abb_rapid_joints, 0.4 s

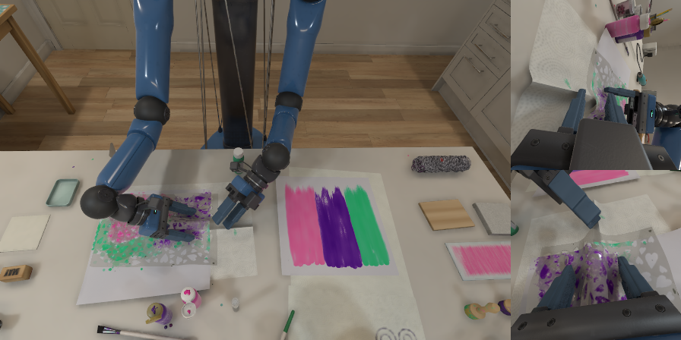R joints 9 34 66 52 -105 91, 617 -131 20, -2 77 -64, 100 3 1, 67. L joints -15 12 97 34 -57 31, 618 -38 40, 59 -64 -48, 2 -59 81, 33. Torso joints 511. Camera 918 9 687, -58 6 -81, 5 100 4
T_ROB_R: MoveAbsJ [9.2,33.5,66.4,51.6,-104.6,90.6], vmax, fine, tool0;
T_ROB_R: g_MoveTo 67.1;
T_ROB_L: MoveAbsJ [-15.2,11.8,97.4,33.7,-57.3,30.6], vmax, fine, tool0;
T_ROB_L: g_MoveTo 33.0;
Set_torso [510.9];

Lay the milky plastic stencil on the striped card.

T_ROB_R: MoveAbsJ [9.2,33.4,66.7,51.6,-104.5,90.7], vmax, fine, tool0;
T_ROB_R: g_MoveTo 75.1;
T_ROB_L: MoveAbsJ [-15.2,11.8,97.5,33.6,-57.4,30.6], vmax, fine, tool0;
